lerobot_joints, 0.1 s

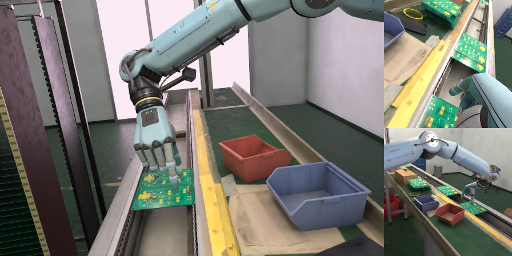R joints -54 70 -33 54 -115 -90 67, 682 466 48, -16 -15 -98, -71 71 1, 64, tips 15 -7 124, 15 99 125, 6 43 75, -10 40 66, -22 39 60. Torso joints 565. Camera 272 809 302, 68 -67 -30, -72 -69 -10
{"j1.pos": -53.8, "j2.pos": 70.0, "j3.pos": -33.0, "j4.pos": 54.0, "j5.pos": -114.7, "j6.pos": -89.9, "j7.pos": 66.5, "grip.pos": 66, "thumb_x.pos": 15.4, "thumb_y.pos": -7.4, "thumb_z.pos": 124.5, "index_x.pos": 14.8, "index_y.pos": 99.1, "index_z.pos": 125.3, "middle_x.pos": 6.2, "middle_y.pos": 43.4, "middle_z.pos": 74.6, "ring_x.pos": -9.8, "ring_y.pos": 40.2, "ring_z.pos": 65.8, "little_x.pos": -21.6, "little_y.pos": 38.9, "little_z.pos": 59.6, "t1.pos": 564.9}

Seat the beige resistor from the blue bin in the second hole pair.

{"j1.pos": -57.5, "j2.pos": 62.0, "j3.pos": -34.0, "j4.pos": 69.3, "j5.pos": -112.5, "j6.pos": -80.7, "j7.pos": 57.4, "grip.pos": 51, "thumb_x.pos": 14.4, "thumb_y.pos": 3.6, "thumb_z.pos": 124.5, "index_x.pos": 14.8, "index_y.pos": 87.1, "index_z.pos": 125.3, "middle_x.pos": 6.2, "middle_y.pos": 43.4, "middle_z.pos": 74.7, "ring_x.pos": -9.8, "ring_y.pos": 40.2, "ring_z.pos": 66.0, "little_x.pos": -21.4, "little_y.pos": 38.9, "little_z.pos": 59.7, "t1.pos": 565.0}
